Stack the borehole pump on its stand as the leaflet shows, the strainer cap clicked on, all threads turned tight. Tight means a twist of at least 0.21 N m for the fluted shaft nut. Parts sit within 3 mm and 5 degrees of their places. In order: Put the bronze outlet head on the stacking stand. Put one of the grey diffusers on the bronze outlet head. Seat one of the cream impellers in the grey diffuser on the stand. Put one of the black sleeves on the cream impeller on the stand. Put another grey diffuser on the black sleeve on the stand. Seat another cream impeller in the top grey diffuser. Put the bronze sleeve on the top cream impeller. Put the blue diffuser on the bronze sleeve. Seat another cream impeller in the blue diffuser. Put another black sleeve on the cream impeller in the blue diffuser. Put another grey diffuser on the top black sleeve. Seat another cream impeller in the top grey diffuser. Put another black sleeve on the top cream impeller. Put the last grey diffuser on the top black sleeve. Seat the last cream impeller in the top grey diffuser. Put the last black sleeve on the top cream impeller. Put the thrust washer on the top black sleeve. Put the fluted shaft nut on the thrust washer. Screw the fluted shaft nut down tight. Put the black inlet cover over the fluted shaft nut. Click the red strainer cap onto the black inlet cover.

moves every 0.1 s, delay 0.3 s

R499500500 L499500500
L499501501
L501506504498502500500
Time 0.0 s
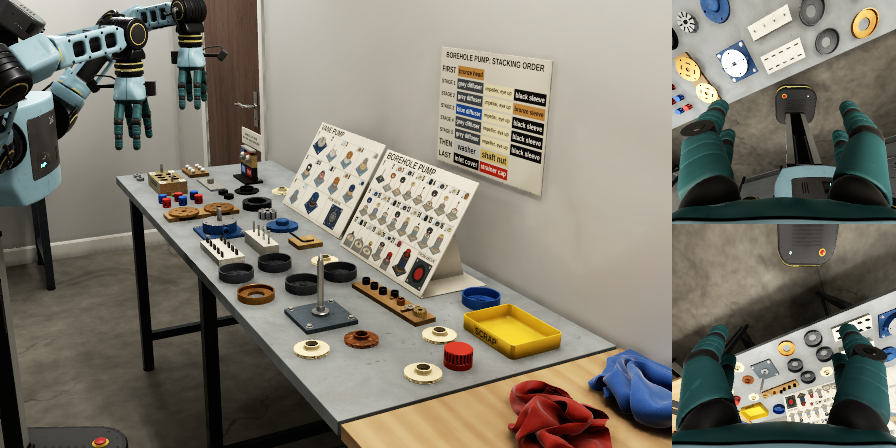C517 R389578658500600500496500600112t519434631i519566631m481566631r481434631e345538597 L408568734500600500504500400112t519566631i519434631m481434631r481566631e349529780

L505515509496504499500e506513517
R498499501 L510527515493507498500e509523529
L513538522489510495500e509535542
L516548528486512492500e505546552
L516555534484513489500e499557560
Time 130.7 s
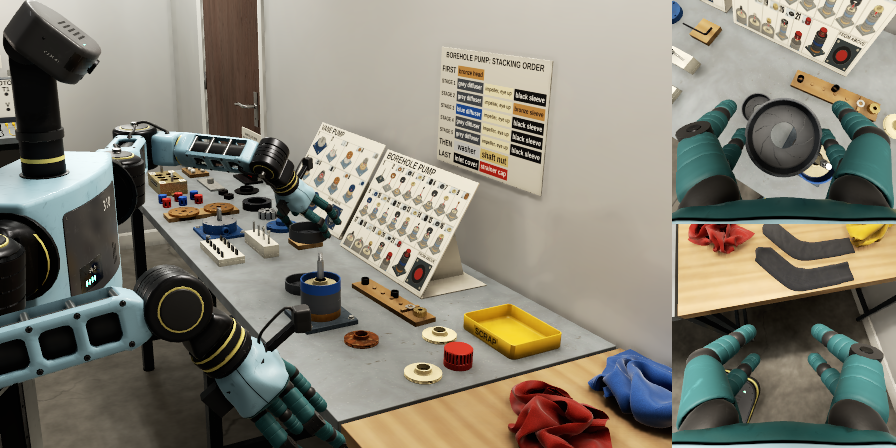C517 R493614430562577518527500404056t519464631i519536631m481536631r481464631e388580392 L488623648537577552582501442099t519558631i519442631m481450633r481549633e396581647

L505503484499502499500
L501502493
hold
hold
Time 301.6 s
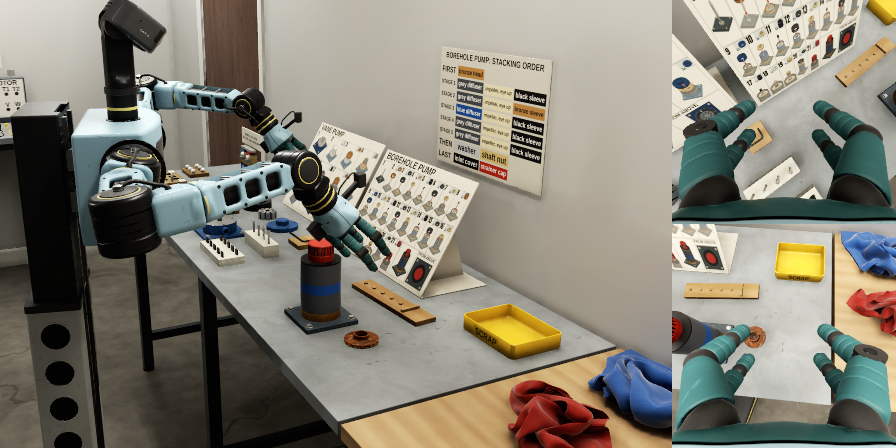C517 R512614578554577534553500415069t519457631i519543631m481543631r481457631e422580512 L478614737564577491486500401059t519538631i519463631m481459631r481542631e368569761

done
